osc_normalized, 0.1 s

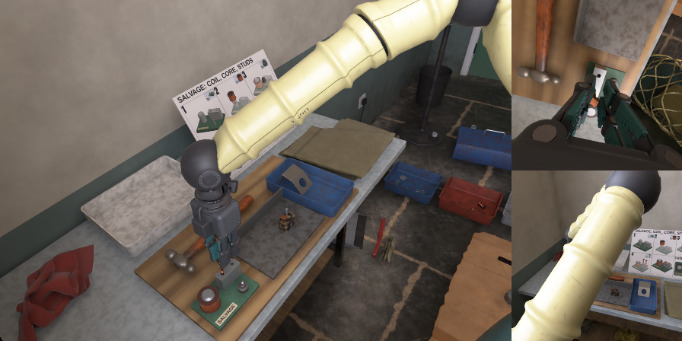R 585 211 123, 1 0 -100, -88 -47 0, 15. Camera 100 297 718, 74 -26 -62, -39 -92 -8

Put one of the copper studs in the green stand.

[0.001, 0.001, -0.020, 0.000, 0.000, 0.000, 1.00]
